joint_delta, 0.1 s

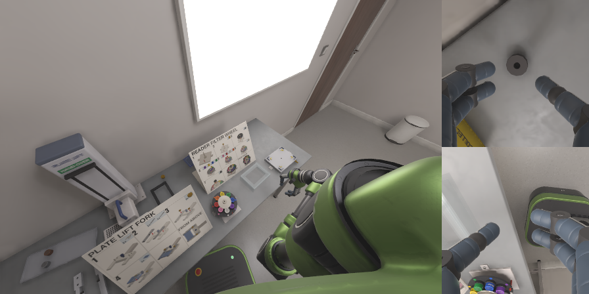R joints 62 -6 120 46 -99 123, 317 -463 928, 7 14 -99, -98 -18 -9, 32, tips 0 -25 146, 12 24 146, -12 24 146. L joints 79 26 69 34 -91 80, 233 779 864, -7 20 -98, 94 -31 -12, 41, tips 0 30 146, 12 -29 147, -12 -28 147. Torso joints 677. Base. Camera 105 -22 1678, 61 -21 -77, -32 -95 0

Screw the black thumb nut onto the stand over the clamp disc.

Rt500499499i500500500m500500500 L501510475503499470499t500500500i500500500m500499500 B500500500
